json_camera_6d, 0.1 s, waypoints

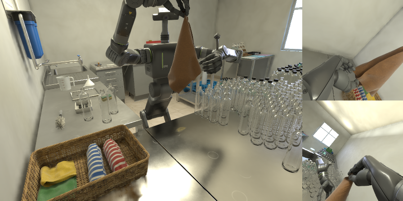R 138 -368 680, 71 55 44, 65 -76 -9, 0, tips 14 43 124, 22 51 126, 5 51 126, -13 47 121, -27 49 110. L 249 -178 783, -91 37 -20, -33 -34 88, 29, tips 15 -25 124, 21 -69 125, 4 -69 125, -13 -69 122, -27 -71 109. Base. Camera 604, -4 -92 -38
{"right": {"position": [0.138, -0.368, 0.680], "rotation": [-0.278, -0.350, 0.894, 0.647, -0.756, -0.095], "gripper": 0.000, "thumb": [0.014, 0.043, 0.124], "index": [0.022, 0.051, 0.126], "middle": [0.005, 0.051, 0.126], "ring": [-0.013, 0.047, 0.121], "little": [-0.027, 0.049, 0.110]}, "left": {"position": [0.249, -0.178, 0.783], "rotation": [-0.255, -0.864, -0.434, -0.333, -0.343, 0.879], "gripper": 0.029, "thumb": [0.015, -0.025, 0.124], "index": [0.021, -0.069, 0.125], "middle": [0.004, -0.069, 0.125], "ring": [-0.013, -0.069, 0.122], "little": [-0.027, -0.071, 0.109]}, "base": [0.000, 0.000, 0.000]}

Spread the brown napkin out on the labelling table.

{"right": {"position": [0.138, -0.368, 0.680], "rotation": [-0.276, -0.354, 0.893, 0.655, -0.750, -0.095], "gripper": 0.000, "thumb": [0.019, 0.073, 0.109], "index": [0.019, 0.032, 0.117], "middle": [0.004, 0.041, 0.121], "ring": [-0.013, 0.047, 0.121], "little": [-0.027, 0.050, 0.110]}, "left": {"position": [0.247, -0.177, 0.782], "rotation": [-0.255, -0.864, -0.434, -0.332, -0.343, 0.879], "gripper": 0.027, "thumb": [0.015, -0.025, 0.124], "index": [0.021, -0.069, 0.125], "middle": [0.004, -0.069, 0.125], "ring": [-0.013, -0.070, 0.122], "little": [-0.027, -0.071, 0.109]}, "base": [0.000, 0.000, 0.000]}
